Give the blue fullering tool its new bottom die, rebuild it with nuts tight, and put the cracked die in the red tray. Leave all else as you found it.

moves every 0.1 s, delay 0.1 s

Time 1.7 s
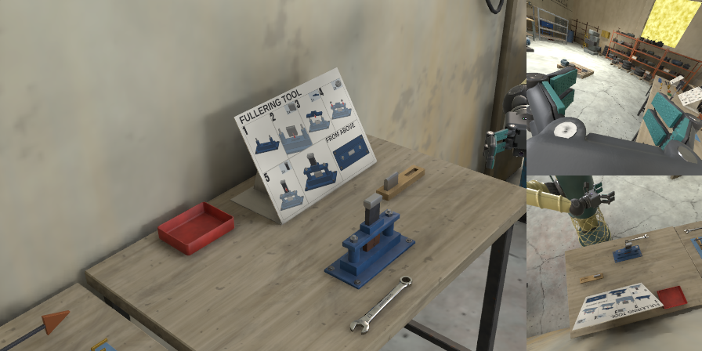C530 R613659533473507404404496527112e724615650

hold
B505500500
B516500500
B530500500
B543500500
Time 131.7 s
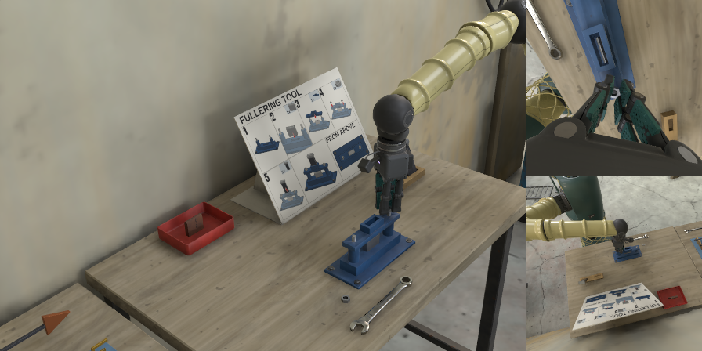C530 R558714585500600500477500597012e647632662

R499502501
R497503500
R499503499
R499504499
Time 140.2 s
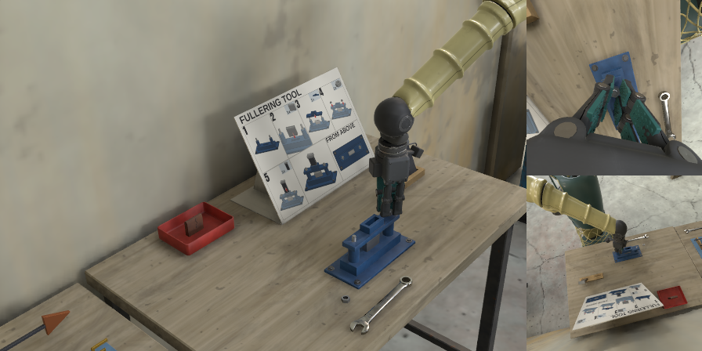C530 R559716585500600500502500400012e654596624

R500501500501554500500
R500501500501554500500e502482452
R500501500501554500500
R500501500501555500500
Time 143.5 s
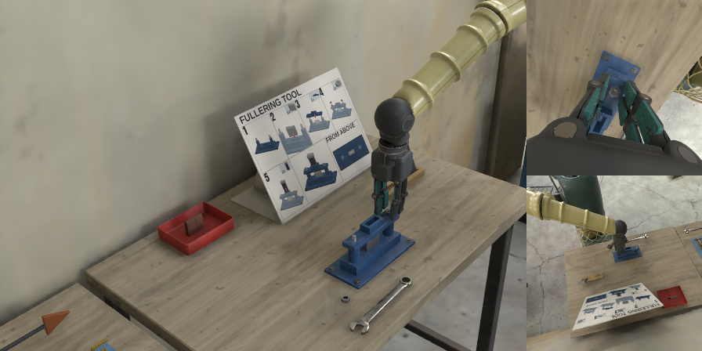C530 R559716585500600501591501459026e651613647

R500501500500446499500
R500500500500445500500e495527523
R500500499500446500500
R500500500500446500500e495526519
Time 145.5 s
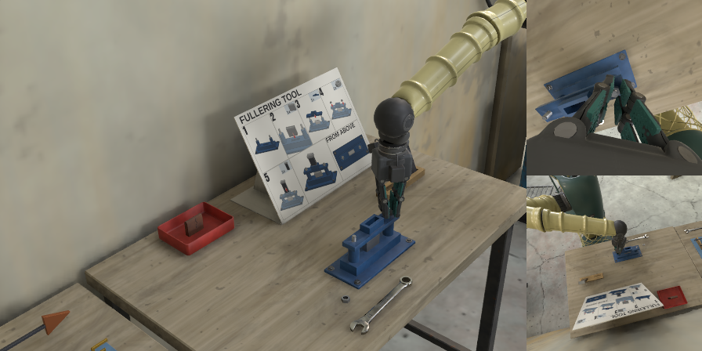C530 R559716585500600500600500494012e651616650

R499501499501555500500
R499501499501555500500e504473470
R499501499501555500500
R499501500500554500500e504474465
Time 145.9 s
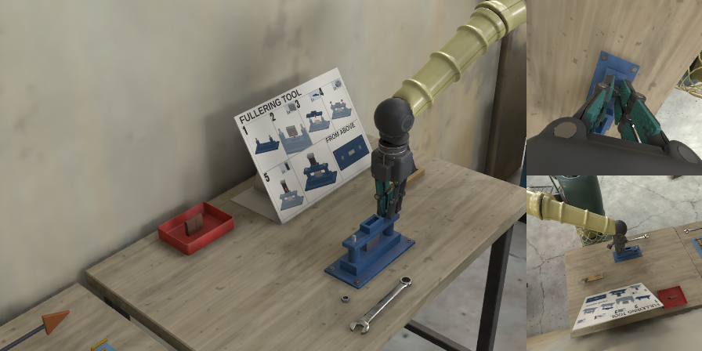C530 R559716585500600500571500430012e652607641

R500501500501554500500e504475463
R500501500501555500500
R499501500501555500500
R499501500501554500500e502479454
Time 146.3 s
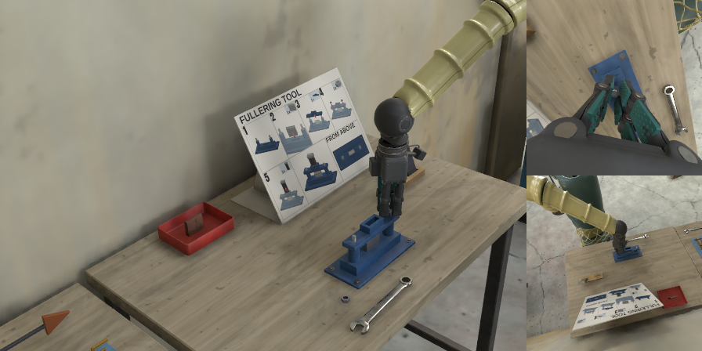C530 R559716585500600500498500400012e654597626

R499501500501554500500
R500501500501554500500e501484452
R500501500501554500500
R500501500501555500500
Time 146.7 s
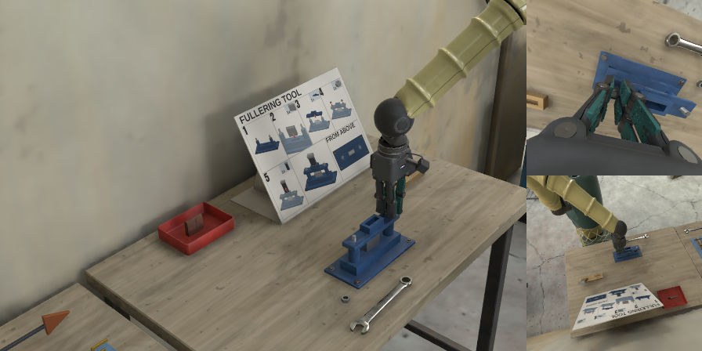C530 R559716585500600500419500441012e654587601

R500501500501555500500e498491446
R500501500501554500500
R500501500501550500500
R499501500501532500500
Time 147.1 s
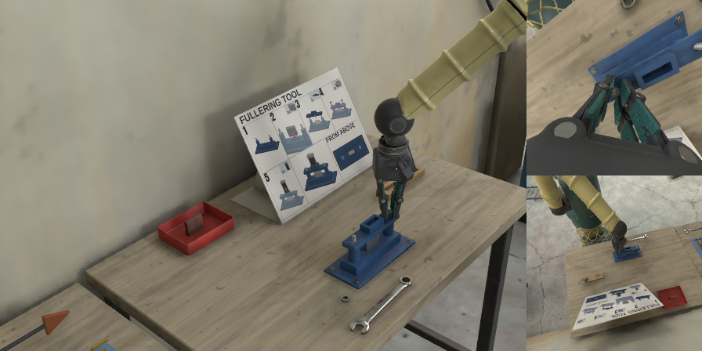C530 R559716585500600500402500518012e653584579

R499501500501512500500
hold
hold
R500500500500500500500
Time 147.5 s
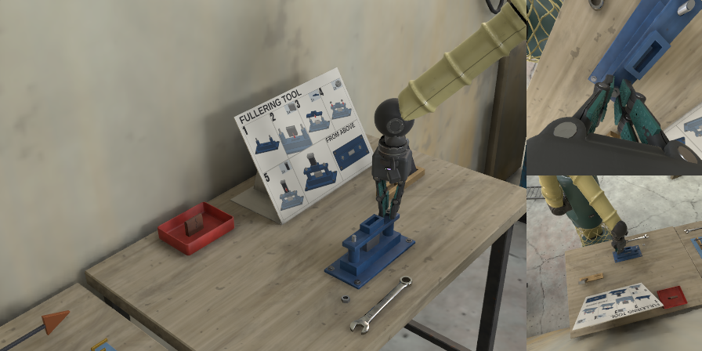C530 R559716585500600500407500537012e653584576

hold
hold
hold
R500501500500476500514
R500501500500453500513
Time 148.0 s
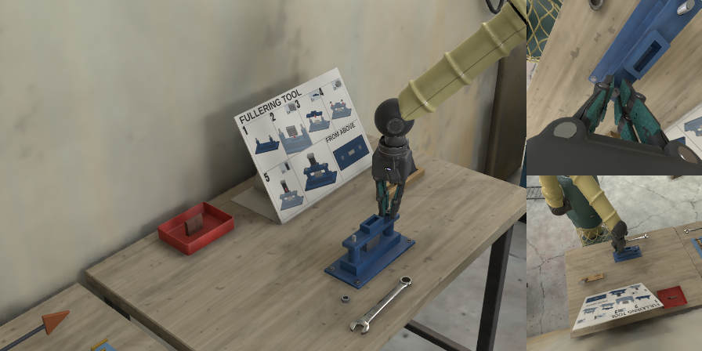C530 R559716585500600500406500534013e653584579

R500501501500445500500e501504552
R500500500500445500500
R500500499500445499500e500510552
R500500499500445499500
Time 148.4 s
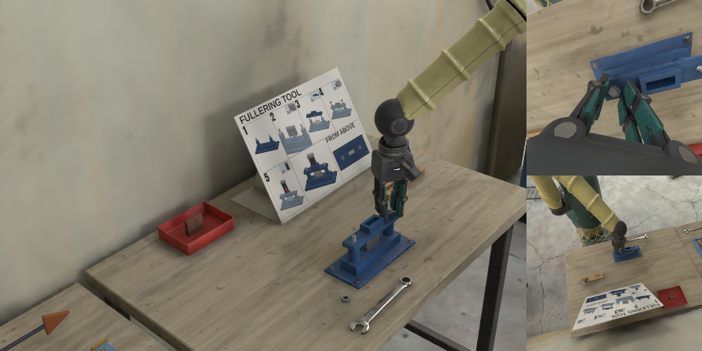C530 R559717585500600500411500455026e654587601

R499500500500446500500e499516550
R500499500500446500500
R500499500500446500500
R500500499500446500500e496522545
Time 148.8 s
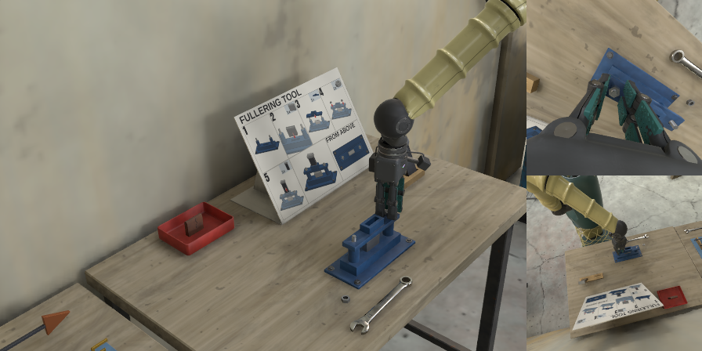C530 R559716585500600501472500404026e654594621

R500501499500446500500
R500501500500446500500
R500500499500446500500e495527536
R500499499500446499500
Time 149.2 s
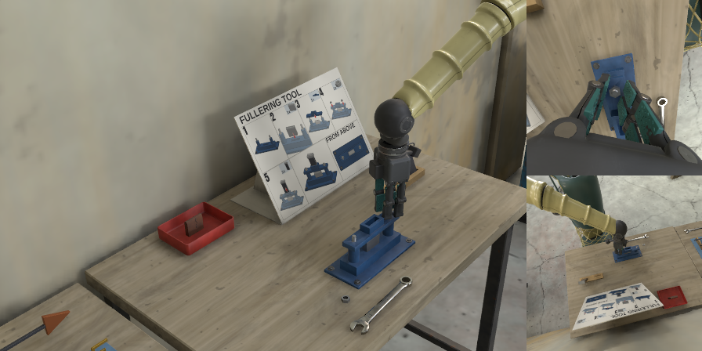C530 R559717585499600501551501414026e652605638

R500500500500446499500e494528531
R500500500500445500500
R500501500500446500500e495527526
R500500499500446500500
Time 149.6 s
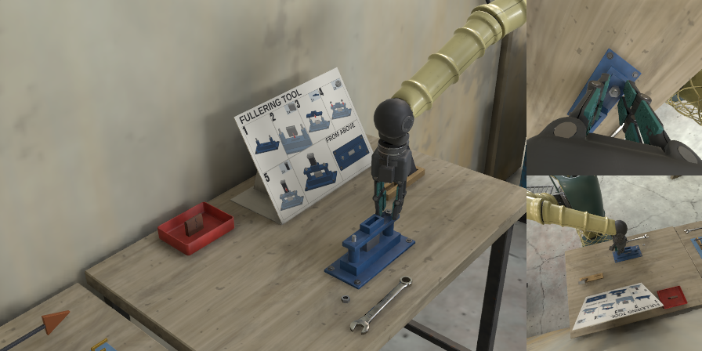C530 R559716585500600501598500479026e650616651

R500500499500445500500e494527522
R500500500500445500500
R500501500500446500500e495525518
R500500499500446500500
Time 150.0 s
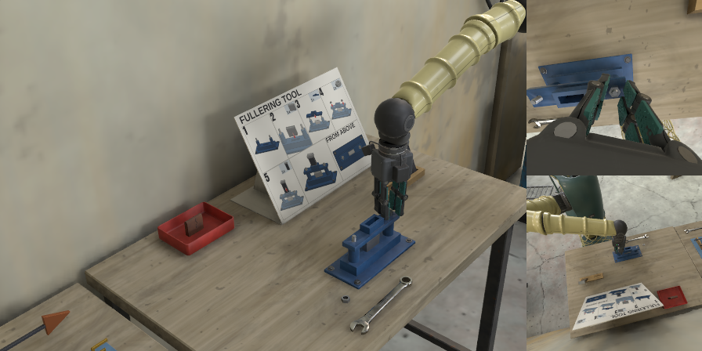C530 R559716585500600500582500557026e648627659

R500500499500445500500e494524514
R500500500501445500500
R500501500501446500500e495523512
R500500499500453499481
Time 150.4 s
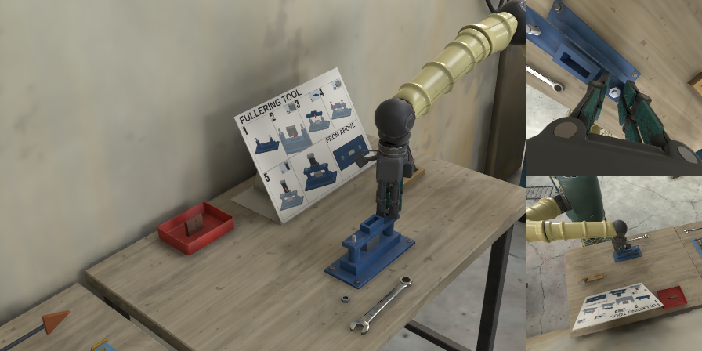C530 R559716585499600501515499599026e646637665

R500500500500491499500
R500500500500532500500e503488495
R500499500500551501500
R499499500500555500500e505478488
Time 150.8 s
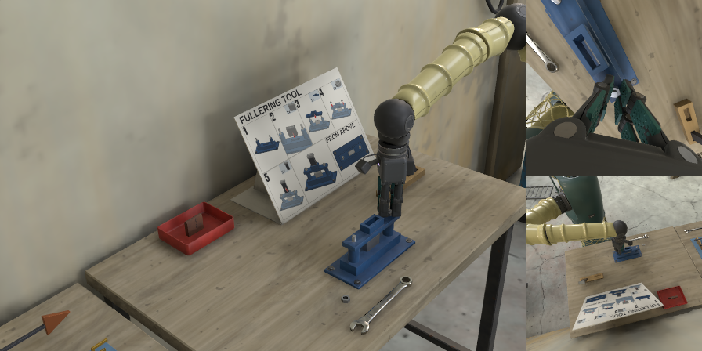C530 R559717585500600500519500598013e647634663

R499499499500555500500
R499499499500555500500e505477485
R499499499500554501500
R499499500500554501500e505475482
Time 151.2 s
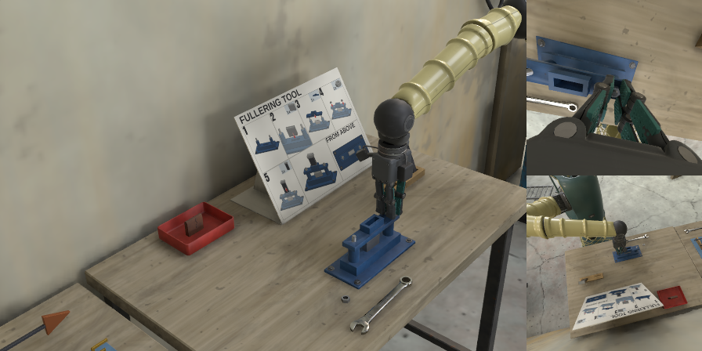C530 R559717585500600500585500553012e649625657

R499499500501555500500
R499499499501555500500e505474478
R499500499500555500500
R499500499500555500500
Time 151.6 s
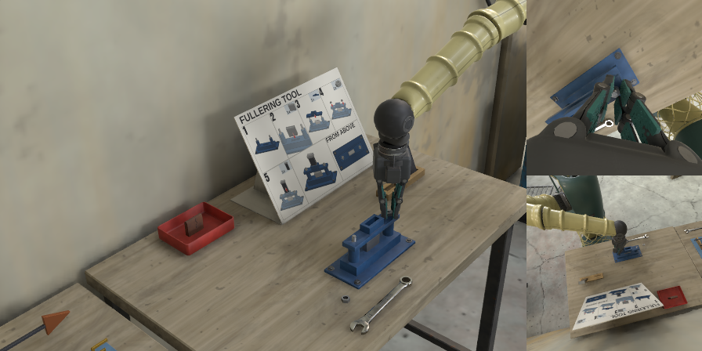C530 R559717585500600500597500474012e651614648

R499500500501555500500e505472471
R499500500501554500500
R499500500501554500500
R499500500501555501500e505474462
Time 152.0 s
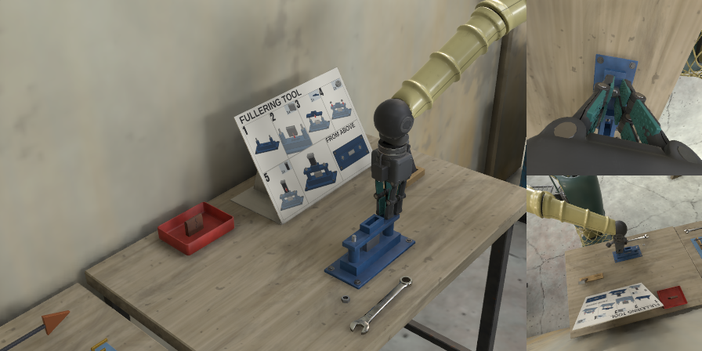C530 R559717585500600500556500417012e652605639

R500500500501555501500
R500500500501555500500
R499500500501554500500e502478454
R499500500501554500500
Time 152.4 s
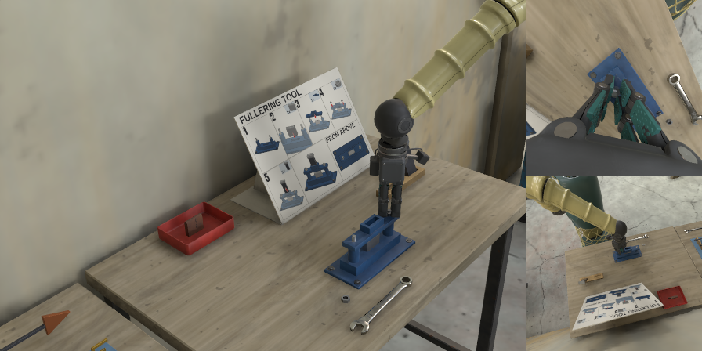C530 R559717585500600500467500405012e654593617

R499500500501554500500
R500500500501554500500e501485449
R500500500501555500500
R500500500501554500500
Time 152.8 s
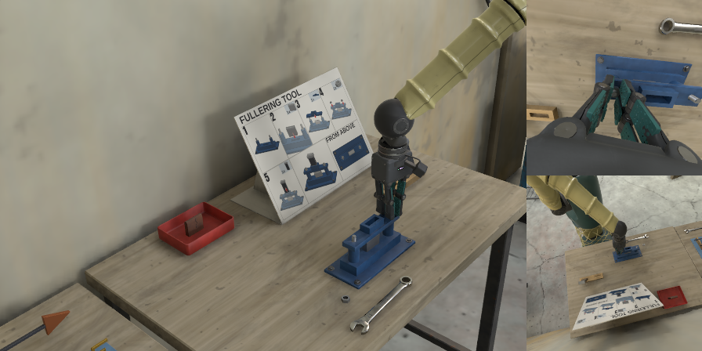C530 R559717585500600500413500450012e654587602

R500500500501554500500e498494447
R499500500501551500500
R499500500501532500500
hold
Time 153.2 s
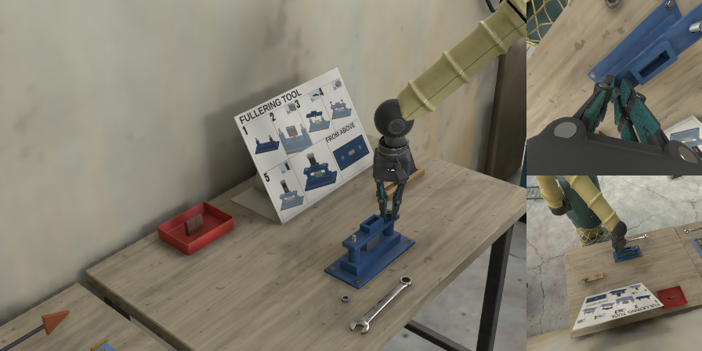C530 R559717585500600500406500533012e653585578

hold
hold
R500500500500500500500
hold
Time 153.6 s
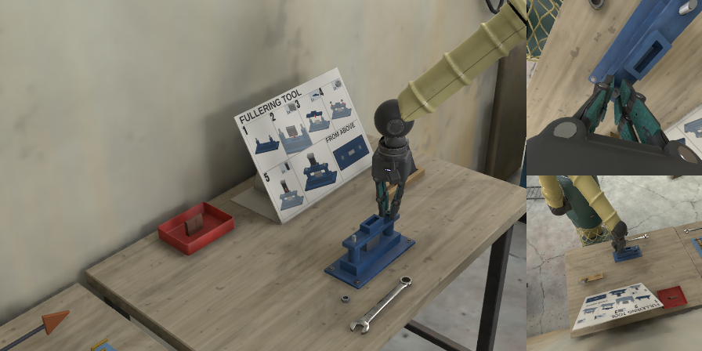C530 R559717585500600500407500537012e653585577

hold
hold
R500500500500476500515
R500500500500453500513
R500500500500445500500e501505552
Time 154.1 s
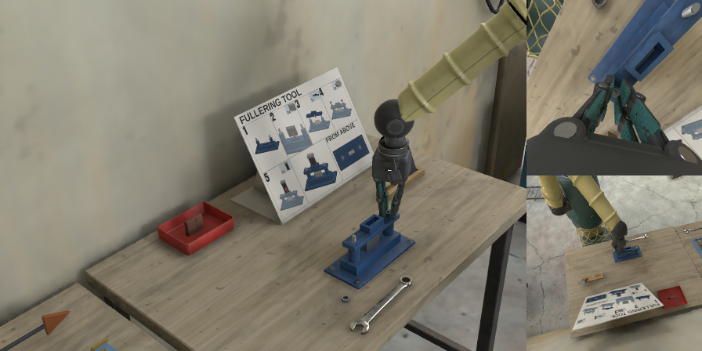C530 R559717585500600500401500515016e653585585

R499500500500446500500
R500500499500445500500
R500500499500445499500e499514552
R500499500500446499500
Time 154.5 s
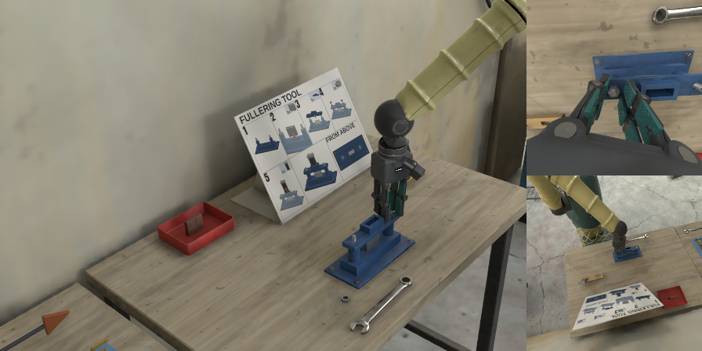C530 R559717585500600501422500437026e654589607

R500500500500446500500
R500500499500446500500e498520546
R500500499500446500500
R500500501500446499500
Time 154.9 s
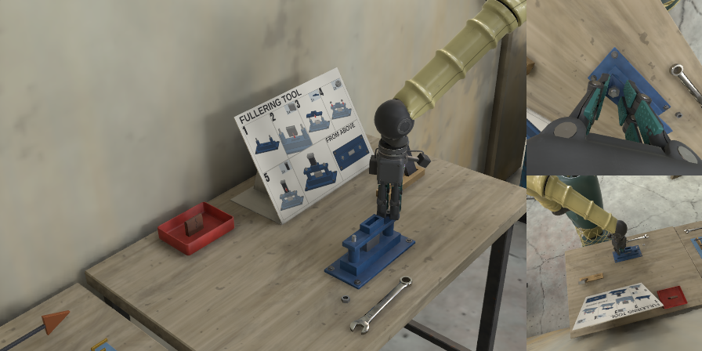C530 R559717585500600501493501400026e653597627

R500500500500446499500e495526539
R500500499500446500500
R500500500500446500500e495527534
R500500499500446500500
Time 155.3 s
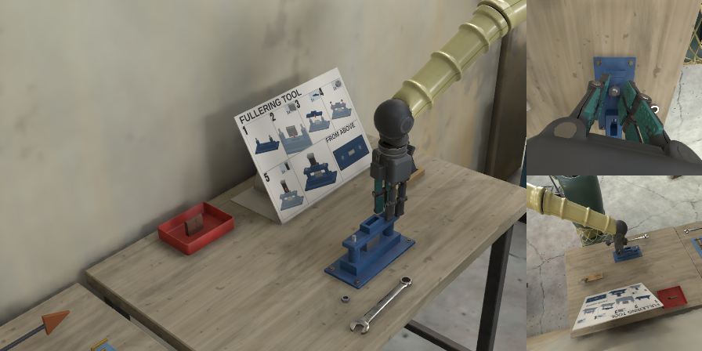C530 R559717585500600501568501426026e652609642

R500500499500446500500e495528528
R500500500500446500500
R500500500500446499500
R500500499500445499500e493526521
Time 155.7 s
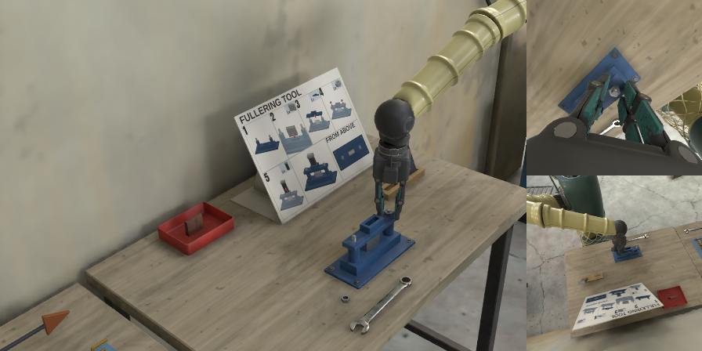C530 R559717586500600500600500499026e650620653

R500501499500446500500
R500501500500446500500e495526518
R500500500500445500500
R500500499500445500500e495524514
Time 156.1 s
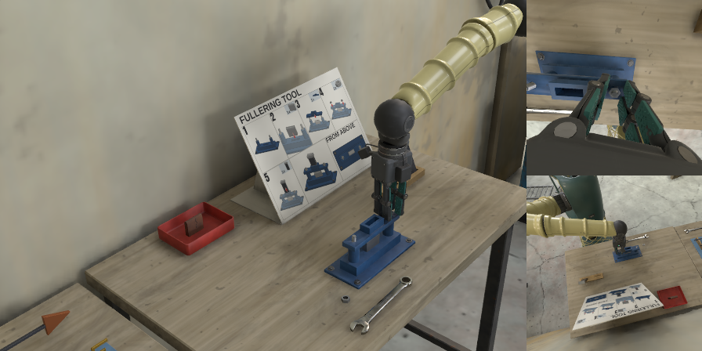C530 R559717585500600500569500572026e647631661

R500500499500446500500
R500500500500446500500e495522512
R500500500500453500481
R500501500500491500500e498505502
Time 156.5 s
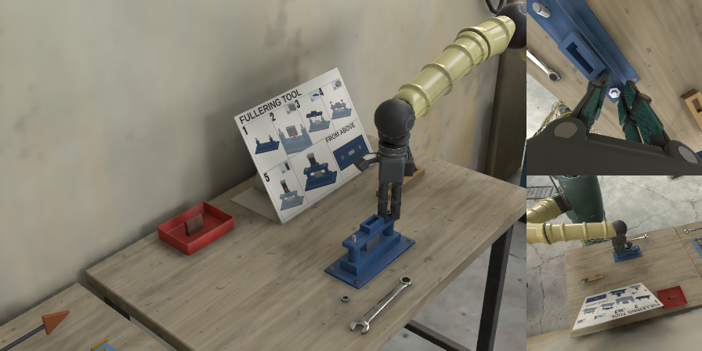C530 R559717585500600500504500600026e646638665

R500500499500532500500
R499500499500551500500e504480489
R499500499500555500500
R499500499500556500500e504478487
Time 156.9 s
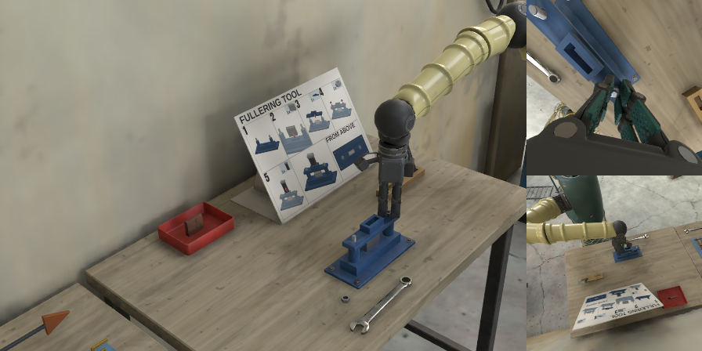C530 R559717585500600500537500593013e647633662

R499500499500555500500
R499500499500555500500e505476484
R499500499500555500500
R499500499500556500500e505474480
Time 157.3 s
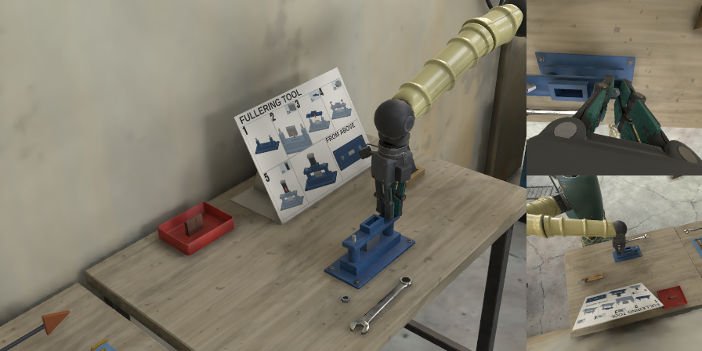C530 R559717585500600500593500536012e649623656

R499500499501555500500
R499500499501555500500e505474476
R499500499500556500500
R499500500500556501500
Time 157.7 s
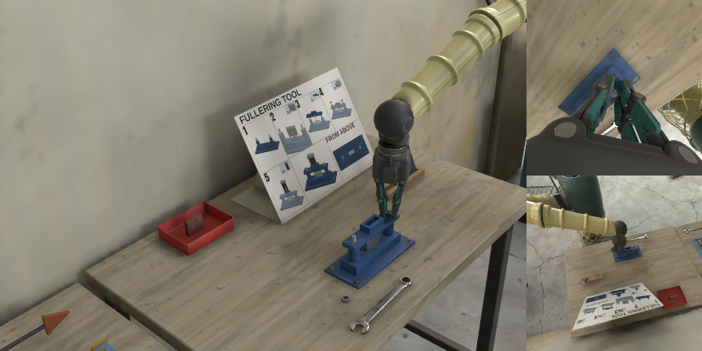C530 R559717585500600500590500457012e651612646

R499500499501555500500e505472469
R499500499501554500500
R499500500500554500500
R499500500501555501500e504475461
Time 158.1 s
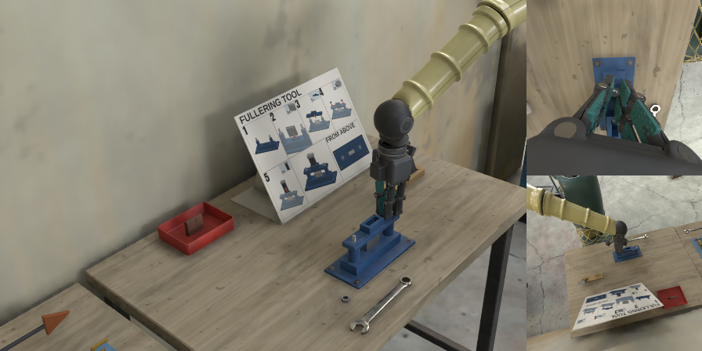C530 R559717585500600500540500408012e652603636

R500500500501555500500
R499500500501555500500
R499500500501554500500e502479453
R499500500501554500500
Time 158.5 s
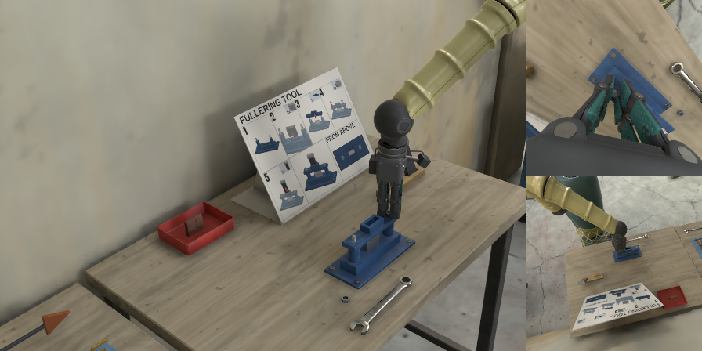C530 R559717585500600500460500408012e654593619

R499500500501550500500
R499500500501532500500
hold
hold
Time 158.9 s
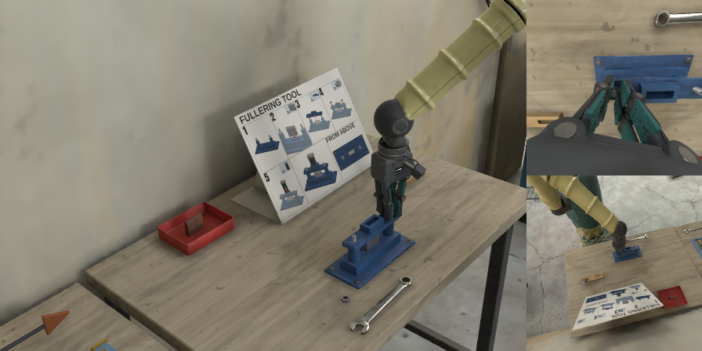C530 R559717585500600500412500453013e654587601

hold
R499500500500507501500e501499496
R499500500500513501500
R499500500500516500500
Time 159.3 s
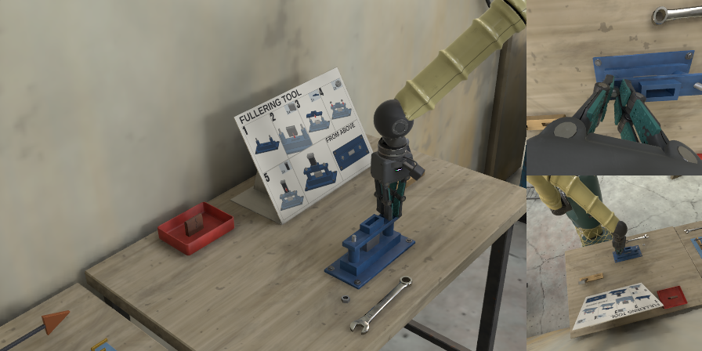C530 R559717585500600500408500461013e654587599

R499500500501516500500
R499500500501516500500
R499500500500516501500
R499500500500512501500
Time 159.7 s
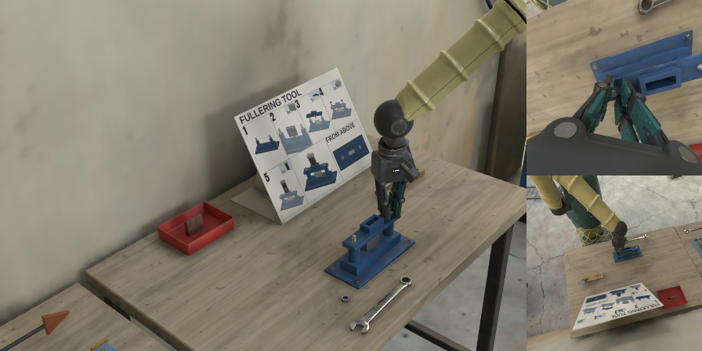C530 R559717585500600500402500480013e653586594

R500500500500499500500
hold
hold
hold
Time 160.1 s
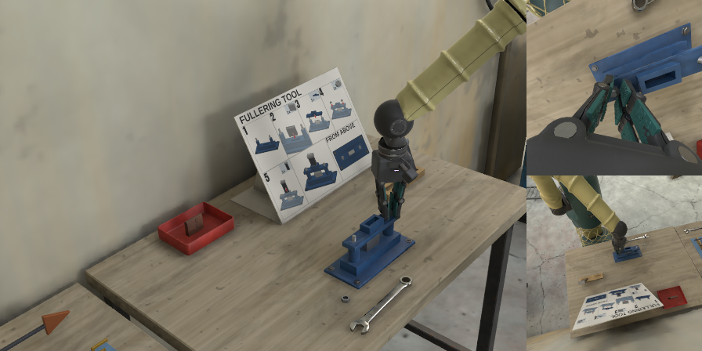C530 R559717585500600500401500484013e654586592

hold
R500500500500500500514
hold
hold
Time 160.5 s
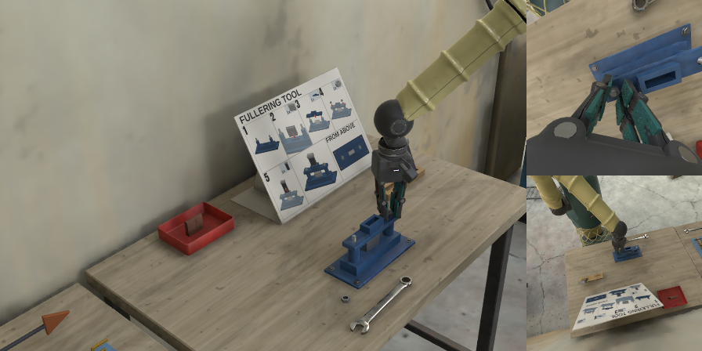C530 R559717585500600500401500484028e654586592

hold
R500499500
R500491500
R500480500
R500474499
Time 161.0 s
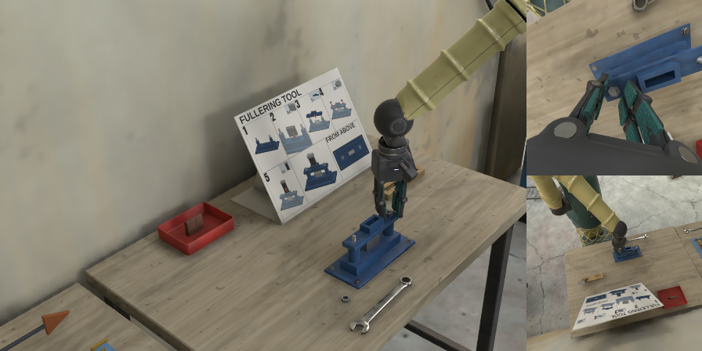C530 R559715585500600500401500484027e656584592

R500475499
R500485500
hold
hold
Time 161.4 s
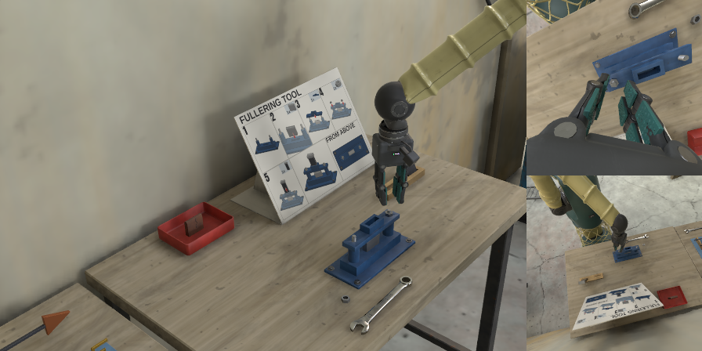C530 R559706585500600500401500484027e659583592

hold
hold
R494500489500491500510e494504505
R487501476500482500500e487508506
